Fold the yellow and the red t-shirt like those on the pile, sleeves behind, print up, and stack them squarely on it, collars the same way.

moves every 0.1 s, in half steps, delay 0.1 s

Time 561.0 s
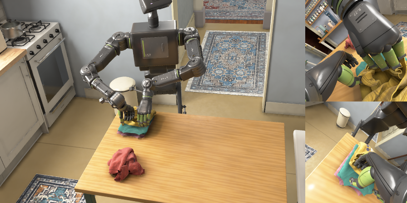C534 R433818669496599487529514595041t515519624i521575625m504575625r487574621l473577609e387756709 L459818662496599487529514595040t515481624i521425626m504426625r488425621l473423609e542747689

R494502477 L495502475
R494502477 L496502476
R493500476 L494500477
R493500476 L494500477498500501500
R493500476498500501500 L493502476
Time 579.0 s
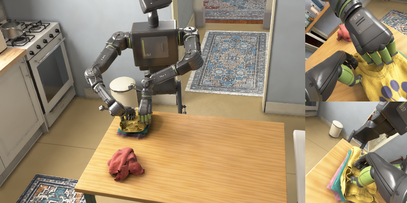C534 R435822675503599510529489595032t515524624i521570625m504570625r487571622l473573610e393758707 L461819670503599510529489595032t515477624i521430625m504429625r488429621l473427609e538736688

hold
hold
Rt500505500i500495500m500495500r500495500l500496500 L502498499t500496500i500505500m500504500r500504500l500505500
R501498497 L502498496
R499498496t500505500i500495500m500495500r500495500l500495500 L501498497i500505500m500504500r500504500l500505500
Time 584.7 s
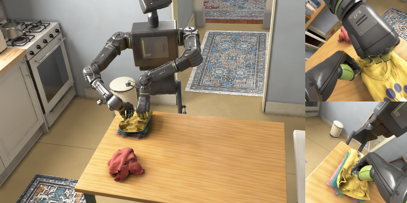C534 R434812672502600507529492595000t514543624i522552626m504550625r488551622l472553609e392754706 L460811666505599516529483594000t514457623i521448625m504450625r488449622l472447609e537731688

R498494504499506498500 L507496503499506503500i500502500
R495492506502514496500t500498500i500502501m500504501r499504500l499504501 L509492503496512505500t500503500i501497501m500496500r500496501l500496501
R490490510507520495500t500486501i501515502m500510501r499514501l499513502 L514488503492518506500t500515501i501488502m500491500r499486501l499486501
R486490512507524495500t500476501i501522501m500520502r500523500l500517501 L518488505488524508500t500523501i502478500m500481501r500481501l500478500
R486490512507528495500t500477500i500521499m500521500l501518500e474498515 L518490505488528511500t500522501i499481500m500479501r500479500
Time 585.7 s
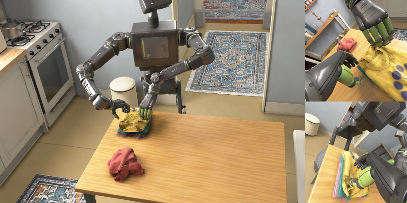C534 R428809676516598514563479575043t514518624i521576626m504575625r488576621l473578609e379755716 L466807666496600500564503576043t514482624i522424626m504425625r487425622l473423609e556730690

R492496510508528494500 L514494507490526510500e537508508
R492496510507528493500 L514496507490528510500e533504509
R493496512507526493500 L513496505490528510500
R495496511508526494500 L510496508490526510500
R497498509508528494500e481500525 L510498508490526510500
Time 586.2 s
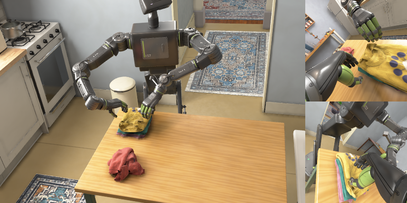C534 R426808679525595516577470557042t515519624i521575626m504575625r488576621l473578609e373757722 L468807667487599493580514558042t515482624i521424626m504425625r487424622l472422609e564731692

R498500508505528494500e479498526 L509500506491526511500
R501500509503526491500 L506500505493524514500
R502502511502528489500 L507502507497524517500
R501500509501528487500 L507500507498526518500
R501504512501528487500 L506502505498524518500
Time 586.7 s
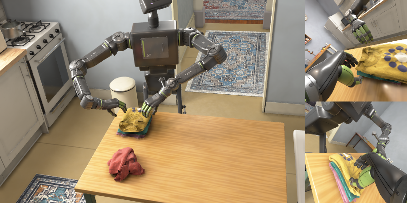C534 R426809681538592512586460531042t515519624i521575626m504575625r488576621l473578609e365758733 L470807669471596492590529533042t515482624i521424626m504425625r487424622l472422609e571733694

R502506511499528488500 L506504505498524518500
R502508511499528488500 L507506507498524518500
R502510511501526487500 L507508507498524518500
R502512511501526487500 L506510505498524518500
R502514511499528488500 L506510505498526518500
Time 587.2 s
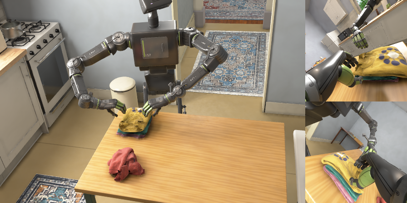C534 R426811682549587502586451510042t515519624i521575626m504575625r488576621l473578609e361759742 L471809670456590498589543514042t515482624i521424626m504425625r487424622l472422609e571734695

R502514513499528488500 L506512505498526518500
R503514512501528487500 L506512505497524517500
R505516511501528487500e493514539 L506514508497524517500e487536495
R503518512499526488500e495520542 L506514505498524518500e487544499
R503518512499526488500e497518538 L506514505500524517500e483544497
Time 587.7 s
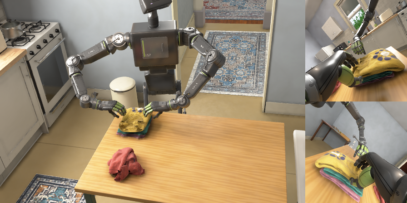C534 R427816685558580488579441487042t515519624i521575626m504575625r488576621l473578609e357761753 L471813672443582509582557491042t515482624i521424626m504425625r487424622l472422609e568740693

R504514509500522490500e499512530 L506512505499520513500e483536497
R503510508501516494500e500510522 L503508505498514511500e487530499
R503504505501508497500 L502504503e492520498
hold
L501498502500500500500
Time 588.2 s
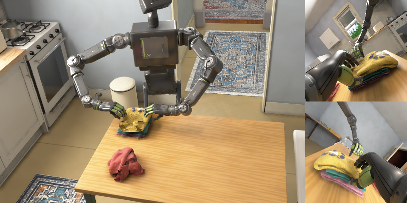C534 R427819686561577479572436475042t515519624i521575626m504575625r488576621l473578609e357764761 L472816673438576517574565480042t515482624i521424626m504425625r487424622l472422609e565749693

hold
hold
R502500499 L496506501
R502502496 L487512499
R504502495 L484512501
R507500495e507516500 L485508503
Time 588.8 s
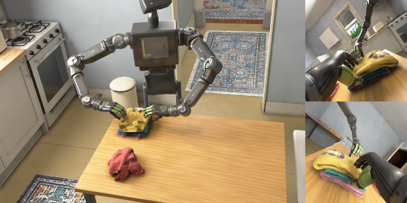C534 R427819685561577479573436475042t515519624i521575626m504575625r488576621l473578609e357764761 L470817673438576517574565480042t515482624i521424626m504425625r487424622l472422609e563750693

R509498499e507516503 L486504505
R510498500e506514501 L487500506
R513498498 L487498506
R515498497 L487498506
R515496497 L487498506
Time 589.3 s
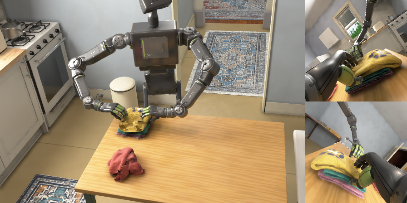C534 R430820684561577480572436475042t515519624i521575626m504575625r488576621l473578609e358768761 L466819674438576517574565480042t515482624i521424626m504425625r487424622l472422609e560752692

R518496498e507516500 L487498506
R521498498e509520499 L487496506
R522498497e509518496 L487496506
R523498494e510518493 L487498506
R523498494e510516493 L489498505
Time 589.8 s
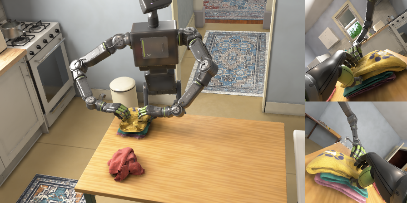C534 R434820683561577480573436475042t515519624i521575626m504575625r488576621l473578609e360771760 L462819675438576517574565480042t515482624i521424626m504425625r487424622l472422609e558753692

R515498497 L495498503
Rt500500501
L502498503
hold
hold
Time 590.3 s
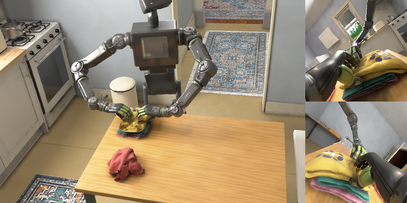C534 R437820682561577480573436475042t515518625i521575626m504575625r488576621l473578609e361773759 L460819675438576517574565480042t515482624i521424626m504425625r487424622l472422609e557753691

hold
R501498502t500507500i500494500m500495500r500496500l500496500 L503500501t500495500i500506500m500504500r500505500l500506500
R501500502 L503502501
R499502503i500493500m500495500r500496500l500496500e506514505 L502502503t500495500i500506499m500504500r500505500l500506500
R499504503t500506500i500493500m500495500r500496500l500495500e507518507 L504502502t500496500i500507499m500504500r500505500l500505500
R501504504t500506500i500493500m500495500r500496500e506514505 L504504502t500496500i500506500m500504500r500505500l500505500
R501502502t500506500i500493500m500495500r500496500l500495500e505510504 L503504501t500496500i500504500m500504500r500505500l500505500
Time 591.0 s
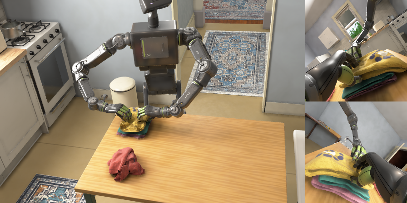C534 R436821682561577480573436475028t515525625i521567626m504569625r488571621l473573609e362775760 L460820675438576517574565480031t515477624i521432625m504430625r487430622l472429609e557753691

R501502502t500506500i500493500m500495500r500496500l500495500e505510504 L503502501t500496500i500504500m500504500r500505500l500505500
R501502502t500506500i500493500m500495500r500496500l500495500e505510504 L504502502t500495500i500505500m500504500r500505500l500505500
R499504503t500506499i500493499m500495500r500496500l500495500 L504502502t500495500m500504500r500506500l500505500
R499502503t500506499i500493499m500495500r500496500l500495500 L503502501t500495500i500505500m500504500r500506500l500505500
R501502502t500506500i500493500m500495500r500496500l500495500 L503504501t500495500i500505500m500504500r500506500l500505500
